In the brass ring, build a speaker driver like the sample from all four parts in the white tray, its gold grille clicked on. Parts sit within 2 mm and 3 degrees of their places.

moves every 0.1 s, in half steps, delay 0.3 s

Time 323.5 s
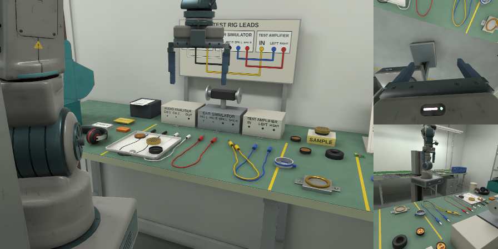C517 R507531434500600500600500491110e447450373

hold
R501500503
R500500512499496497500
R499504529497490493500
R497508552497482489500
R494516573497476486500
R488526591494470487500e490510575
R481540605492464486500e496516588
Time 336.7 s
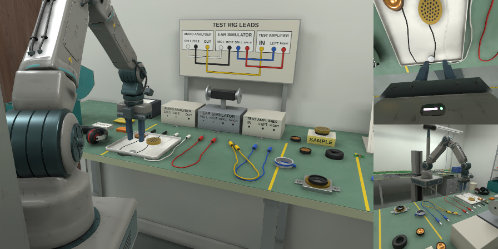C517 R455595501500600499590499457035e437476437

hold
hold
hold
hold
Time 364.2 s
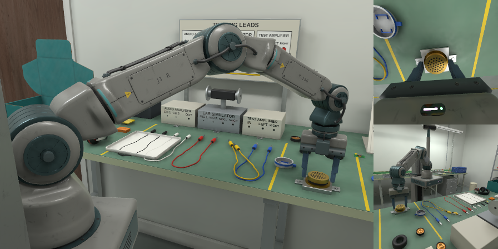C517 R593601446500600500590500457063e516510416

R500488500
R500484500
R500486500
R500492500
hold
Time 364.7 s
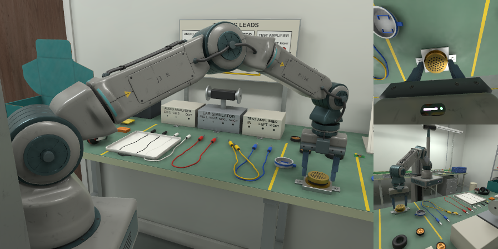C517 R593600446500600500590500457063e516509416

R500500500500500500471
hold
hold
hold
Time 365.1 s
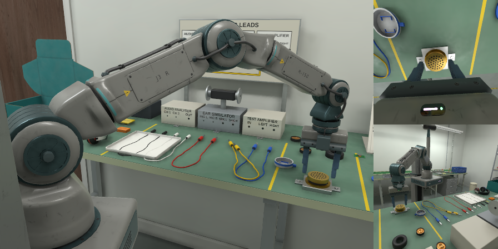C517 R593598446500600500590500457063e515509416

hold
R500504500
R500508500
R500518500
R500524500
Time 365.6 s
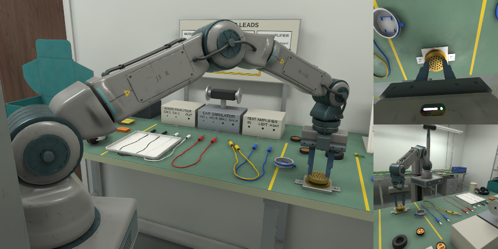C517 R593598446500600500590500457034e515509416

R500536500
R498546499
R500550500
R500556500
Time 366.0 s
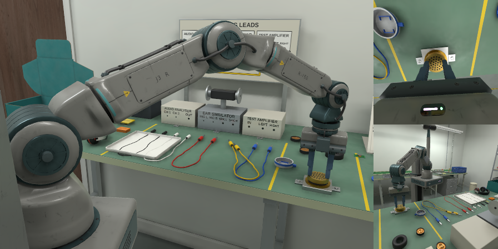C517 R593599446501600500590500457034e516509416

hold
R500554500
R500536500
R500516500e495502509
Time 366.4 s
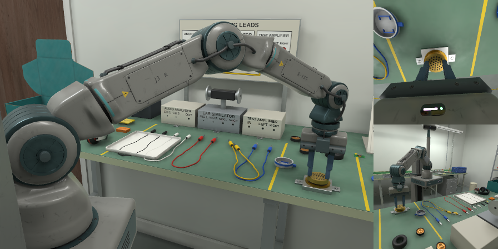C517 R593599446501600501590499457034e516510416

R500500500
R497486501
R497484501
R500490500
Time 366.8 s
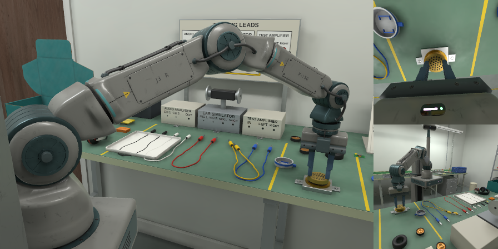C517 R593599446500600500590500457034e516510417

hold
hold
hold
R498482499
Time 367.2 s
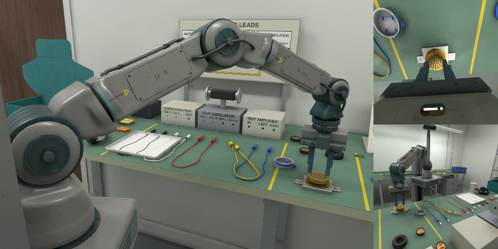C517 R593597446500600500590500457034e515508417

R497460498500500500540
R487436495500500500540
R477424488500500500536
R466422482
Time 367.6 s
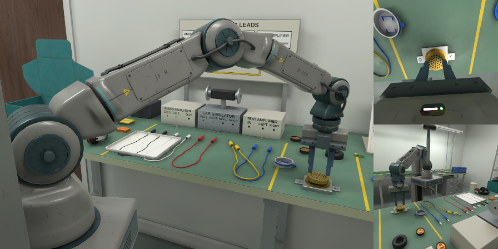C517 R593596446500600500590500457034e515508417

R459428478
R460446481
R467466485
R482484491
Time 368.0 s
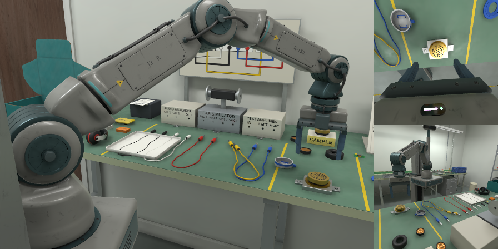C517 R588581444500600500590500457091e509496414

hold
hold
hold
hold
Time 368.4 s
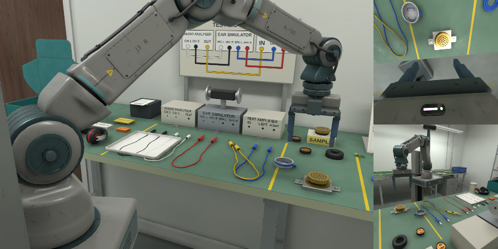C517 R582572441500600500590500457091e502486412

hold
hold
hold
hold
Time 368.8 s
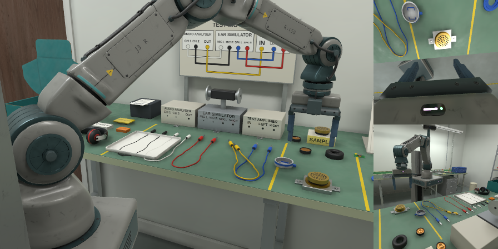C517 R582572441500600500590500457091e502486412

hold
hold
hold
hold
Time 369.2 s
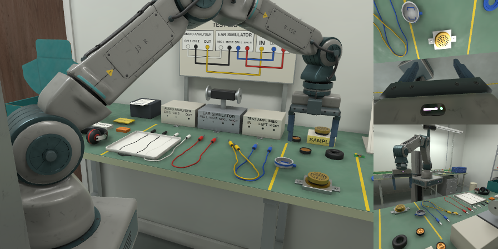C517 R582572441500600500590500457091e502486412

done
